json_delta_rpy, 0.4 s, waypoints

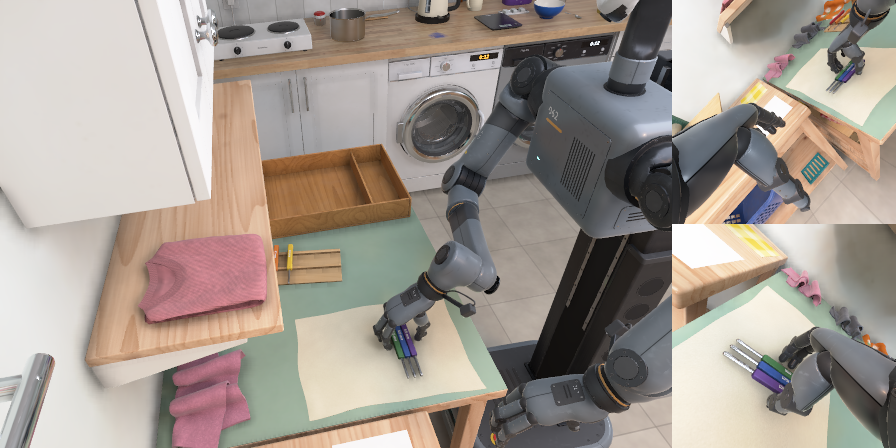R 473 116 839, -1 0 -100, 100 2 -1, 52, tips 17 13 124, 27 81 125, 6 81 125, -13 40 67. L 341 399 961, 0 -1 -100, -97 24 0, 96, tips 17 13 122, 29 -106 123, 6 -107 125, -18 -107 121. Base. Camera 681 720 1699, -9 -76 -64, -99 16 -5

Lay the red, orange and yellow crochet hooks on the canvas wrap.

{"right": {"position": {"x": 1.9, "y": -2.4, "z": 28.6}, "grip": 0.57, "thumb": {"thumb_x": 0.0, "thumb_y": -2.5, "thumb_z": 0.0}, "index": {"index_x": 0.0, "index_y": 2.0, "index_z": 0.0}, "middle": {"middle_x": 0.0, "middle_y": 1.6, "middle_z": 0.0}, "ring": {"ring_x": -0.2, "ring_y": -0.6, "ring_z": -0.6}}, "left": {"position": {"x": 0.0, "y": -0.1, "z": 0.0}}}
